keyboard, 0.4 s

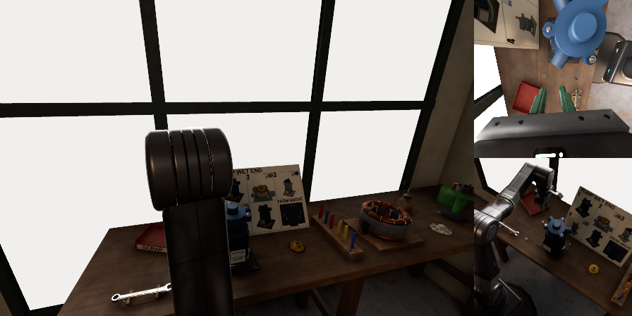R -135 354 605, 0 100 1, 34 1 -94, 26. Base. Camera 1350, 0 30 95, 100 0 0

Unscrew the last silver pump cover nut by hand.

> d67 r15 s49 e29
